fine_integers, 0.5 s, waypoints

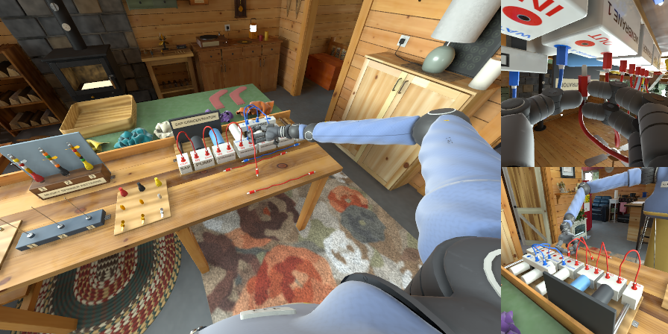R 959 -251 143, 55 79 -28, -82 57 0, 2, tips 0 -14 160, 15 13 162, -15 8 159. Base. Head -16 46. Camera 121 -17 762, 67 -19 -71, -28 -96 0
95950,-25122,14282,-8871,16877,6599,200,0,-1428,15976,1517,1276,16178,-1517,770,15892,0,0,0,-2790,8014

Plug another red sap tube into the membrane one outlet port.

95964,-25133,14254,-8885,16807,6556,0,0,-217,15270,1517,-24,15478,-1517,155,15580,2,17,-5,-2788,8014
